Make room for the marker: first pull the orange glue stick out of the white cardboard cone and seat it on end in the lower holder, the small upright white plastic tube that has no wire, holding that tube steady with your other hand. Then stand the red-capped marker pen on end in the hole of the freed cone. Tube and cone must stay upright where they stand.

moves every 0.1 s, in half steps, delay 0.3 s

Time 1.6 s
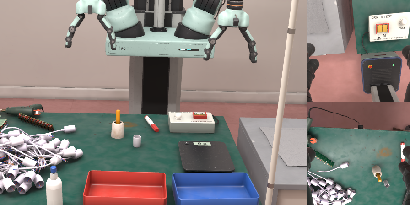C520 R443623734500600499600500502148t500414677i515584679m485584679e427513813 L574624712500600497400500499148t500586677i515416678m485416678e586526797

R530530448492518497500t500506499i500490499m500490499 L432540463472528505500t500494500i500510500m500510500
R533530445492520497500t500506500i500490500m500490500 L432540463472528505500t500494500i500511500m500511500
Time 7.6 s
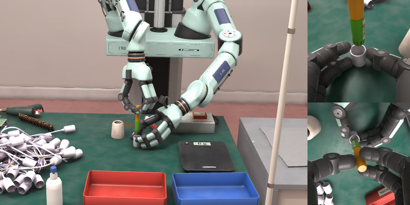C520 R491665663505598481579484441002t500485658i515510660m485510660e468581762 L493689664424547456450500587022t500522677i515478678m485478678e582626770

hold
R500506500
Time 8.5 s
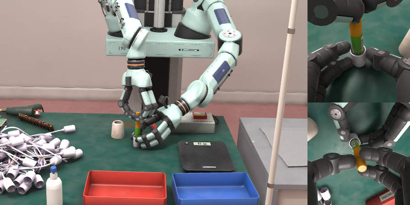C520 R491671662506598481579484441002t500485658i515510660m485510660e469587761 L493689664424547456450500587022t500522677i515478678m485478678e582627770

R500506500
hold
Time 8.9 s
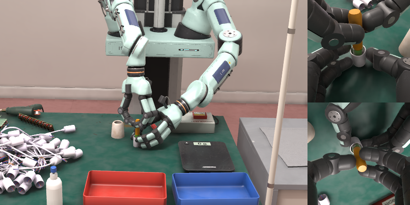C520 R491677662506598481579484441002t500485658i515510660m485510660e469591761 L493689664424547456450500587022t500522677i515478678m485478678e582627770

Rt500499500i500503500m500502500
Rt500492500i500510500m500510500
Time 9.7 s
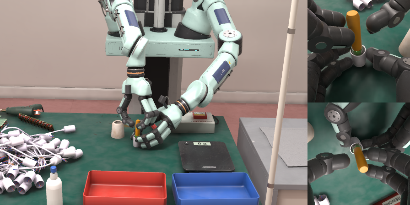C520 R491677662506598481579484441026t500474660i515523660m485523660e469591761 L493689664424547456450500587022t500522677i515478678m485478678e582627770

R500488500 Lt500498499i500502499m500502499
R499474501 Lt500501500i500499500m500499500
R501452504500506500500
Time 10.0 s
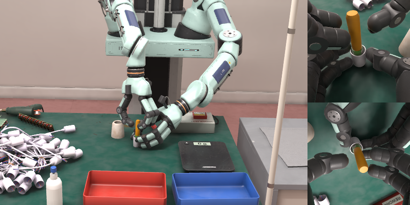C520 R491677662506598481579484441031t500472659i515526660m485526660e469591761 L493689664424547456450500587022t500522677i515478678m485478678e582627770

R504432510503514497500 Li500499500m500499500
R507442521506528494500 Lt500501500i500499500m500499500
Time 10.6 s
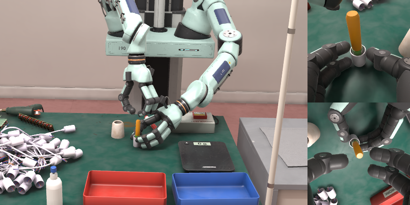C520 R492665665506598482571483432031t500472659i515526660m485526660e468579762 L493689664423547456450500587025t500524677i515477678m485476678e582627770

R514506543513556490500 L546472524i500493500m500493500
R515506541513556493500 L569462525
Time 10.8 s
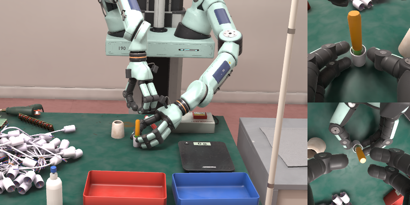C520 R493665669506598484556483419031t500472659i515526660m485526660e468573763 L494689664423547456450500587029t500526677i515475678m485475678e583626770

R517508543513556493500 L588454518m500499500
R514506543513556493500 L598452508
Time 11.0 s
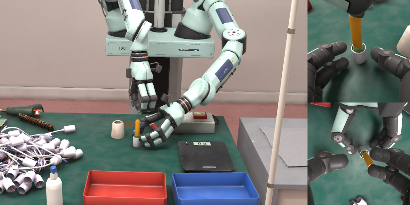C520 R495666674507599486537484408031t500472659i515526660m485526660e468569765 L496687666424547456450500587041t500533677i515469678m485469678e588624771

R512506541514556494500 L599454498
R512508541516556496500 L582462492
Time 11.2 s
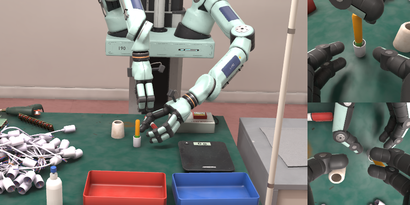C520 R496666678508599489516488402031t500472659i515526660m485526660e470566766 L503683668424547455450500586048t500536677i515466678m485466678e597620772

R515508541517554494500 L557474492e525496512
R512506541516554496500 L530486496
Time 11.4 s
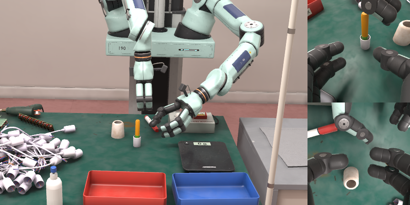C520 R498667682508599491500491400031t500472659i515526660m485526660e471563767 L511679669424547455449500586048t500536677i515465678m485465678e606616775

R512506541517556497500
R514508543517556497500
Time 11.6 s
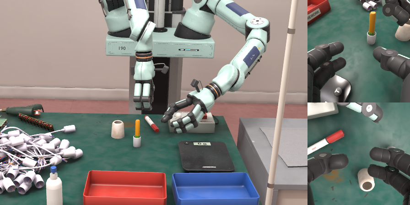C520 R499668686509600495479497402031t500472659i515526660m485526660e473561768 L522674669424547455450500586048t500536677i515465678m485465678e611614777

R515510541517554497500
R514520540518554499500
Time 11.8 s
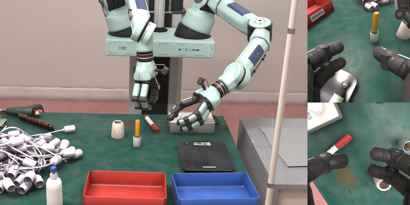C520 R500669691510600499460503409031t500472659i515526660m485526660e474560769 L527672668424547456450500587048t500536677i515465678m485465678e613614778

R511536537518556499500 L500498500
R508556528516548502500
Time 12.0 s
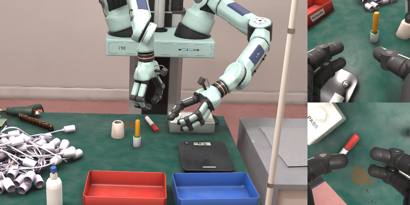C520 R502670697511599504437510423031t500472659i515526660m485526660e476558770 L527672668424547456450500587048t500536677i515465678m485465678e613614778

R507570518513538502500
R504566510507526501500
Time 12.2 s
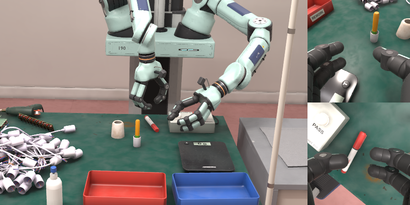C520 R504671701513599508423515438031t500472659i515526660m485526660e477558770 L527672668423547456450500587048t500536677i515465678m485465678e613614778

R501552504503516500500
R500530500
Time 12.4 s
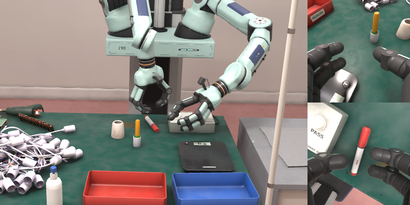C520 R505677704514598511413518455031t500472659i515526660m485526660e479561770 L527672668424547456450500587048t500536677i515465678m485465678e613614778

R500512500500502500500
hold
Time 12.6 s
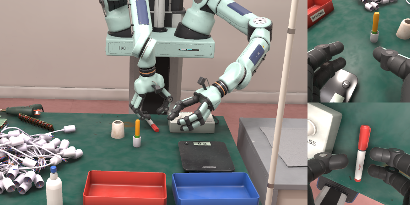C520 R505685706515598513408519465031t500472659i515526660m485526660e480566768 L527672668424547456450500587048t500536677i515465678m485465678e613614778

hold
R500502500t500501500i500499500
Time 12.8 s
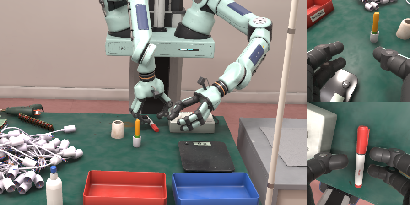C520 R505689706516598513407519468031t500472659i515526660m485526660e480569767 L527672668424547456450500587048t500536677i515465678m485465678e613614778

R500510497t500505500i500496500m500496500
R501520496t500506500i500495500m500495500
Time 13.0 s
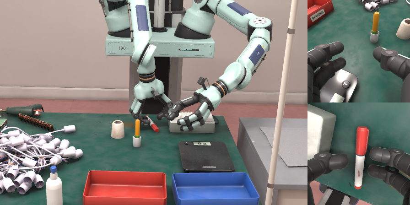C520 R505689706515598513407519469031t500472659i515526660m485526660e480569767 L527672668424547456450500587048t500536677i515465678m485465678e613614778

R500524497i500495500m500495500
R500522500t500503500i500495500m500495500
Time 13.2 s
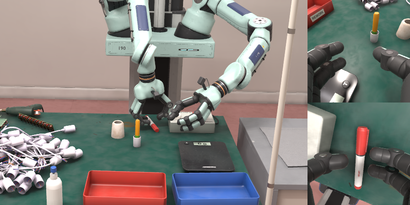C520 R505689706515598513407519468030t500473659i515525660m485526660e480569767 L527672668424547456450500587048t500536677i515465678m485465678e613614778

R500512497t500502500i500495500m500495500
Rt500503500i500495500m500495500
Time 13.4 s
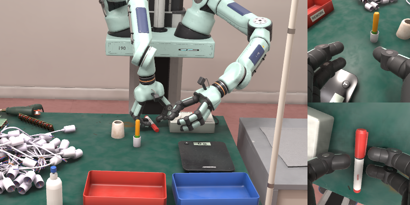C520 R506692705515598513407519468022t500477659i515522660m485522660e480571767 L527672668424547456450500587048t500536677i515465678m485465678e613614778

Rt500503500i500495500m500495500
Rt500499500i500495500m500495500
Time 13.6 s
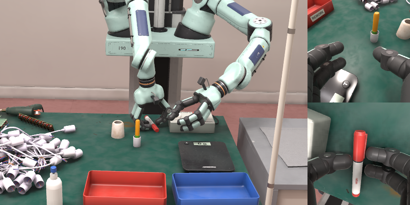C520 R505694705515598513407519468018t500479659i515519660m485520660e480573766 L527672668424547456450500587048t500536677i515465678m485465678e613614778

Ri500500499m500495500
Rm500495500
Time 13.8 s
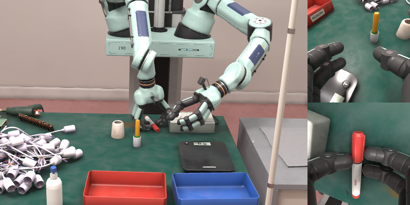C520 R506694705515598513407519468014t500480659i515517661m485517660e480573766 L527672668424547456450500587048t500536677i515465678m485465678e613614778

Rt500501500i500499500m500500499
Rt500504498i500496499m500500499
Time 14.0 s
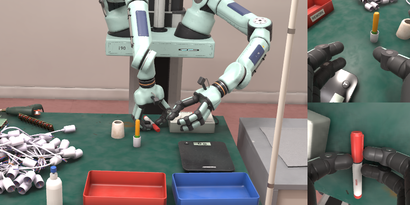C520 R505694705515598513407519468012t500479659i515515661m485514660e480573766 L527672668424547456450500587048t500536677i515465678m485465678e613614778

R501498501t500506497i500495498m500498498
R500484500t500507497i500495498m500496498
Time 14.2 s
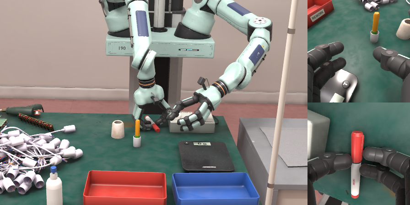C520 R505694705515598513407519468012t500478659i515516660m485512660e480573766 L527672668424547456450500587048t500536677i515465678m485465678e613614778

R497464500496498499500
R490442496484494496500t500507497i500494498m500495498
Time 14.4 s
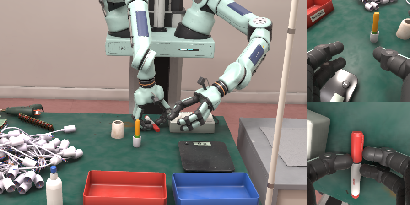C520 R505694705515598513407519468011t500479659i515514660m485512660e480573766 L527672668424547456450500587048t500536677i515465678m485465678e613614778

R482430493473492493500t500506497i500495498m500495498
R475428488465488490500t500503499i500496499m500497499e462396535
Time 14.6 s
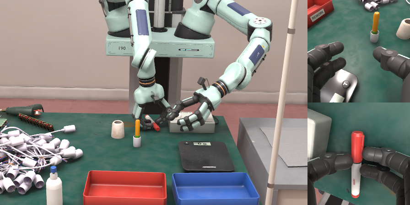C520 R506693705515598513407519468011t500480659i515514660m485512660e480572766 L527672668424547456450500587048t500536677i515465678m485465678e613614778

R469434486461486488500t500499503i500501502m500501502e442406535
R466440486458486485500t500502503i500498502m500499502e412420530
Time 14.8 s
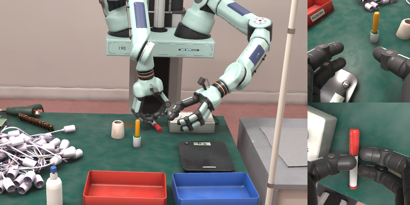C520 R504685704517598506408518464001t500486656i515510658m485509658e479565768 L527672668423547456450500587048t500536677i515465678m485465678e613614778

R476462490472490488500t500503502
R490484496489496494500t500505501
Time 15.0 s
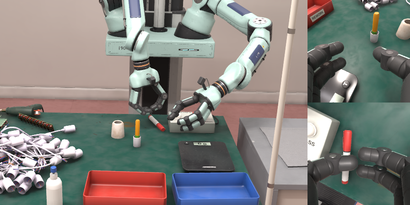C520 R502678702522597493411517457000t500487656i515508658m485507658e475554772 L527672668423547456450500587048t500536677i515465678m485465678e613614778

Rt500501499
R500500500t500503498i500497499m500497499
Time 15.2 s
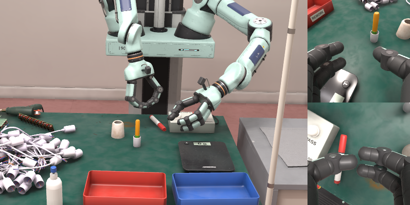C520 R499673701526595482413515452000t500487658i515508660m485508659e466545775 L527672668423547456450500587048t500536677i515465678m485465678e613614778

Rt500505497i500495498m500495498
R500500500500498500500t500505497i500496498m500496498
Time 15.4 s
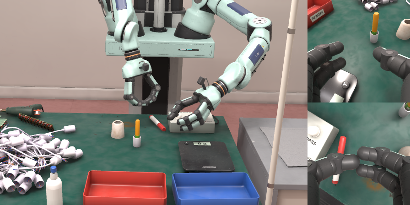C520 R498671700529593478415514450000t500490659i515506660m485507660e462543776 L527672668424547456450500587048t500536677i515465678m485465678e613614778

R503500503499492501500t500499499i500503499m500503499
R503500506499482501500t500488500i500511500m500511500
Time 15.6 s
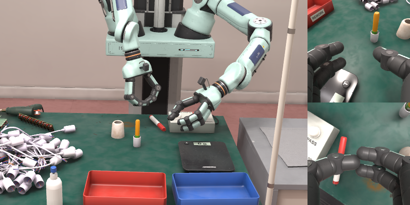C520 R498671700529593478415515450000t500491658i515505659m485505659e461543776 L527672668424547456450500587048t500536677i515465678m485465678e613614778

R503500509499466504500t500484503i500518501m500518501
R503500511497454506500t500484502i500518502m500518502 L500500500
